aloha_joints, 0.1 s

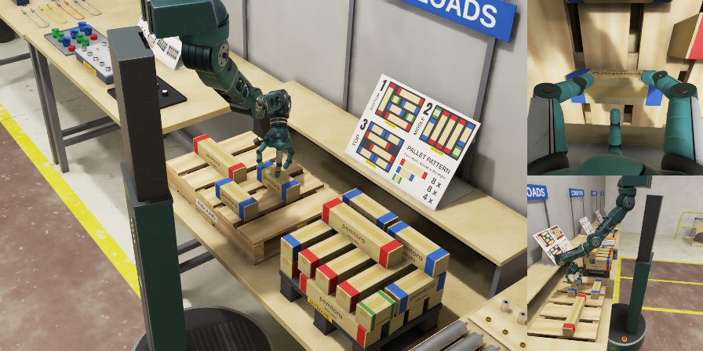R joints -45 36 37 -21 -114 -35, 368 245 193, -11 -8 -99, 22 97 -10, 77, tips 0 -45 152, 45 26 153, -38 22 152. Torso joints 788. Base. Camera -315 -1627 1520, 27 78 -56, 95 -33 -1
[-0.791, 0.626, 0.642, -0.361, -1.993, -0.609, 0.52, 0.000, -0.045, 0.152, 0.045, 0.026, 0.153, -0.038, 0.022, 0.152, 0.788, 0.000, 0.000, 0.000]

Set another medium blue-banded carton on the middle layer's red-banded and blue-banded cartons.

[-0.791, 0.633, 0.620, -0.349, -1.988, -0.597, 0.52, 0.000, -0.045, 0.152, 0.044, 0.026, 0.154, -0.039, 0.022, 0.152, 0.788, 0.000, 0.000, -0.001]
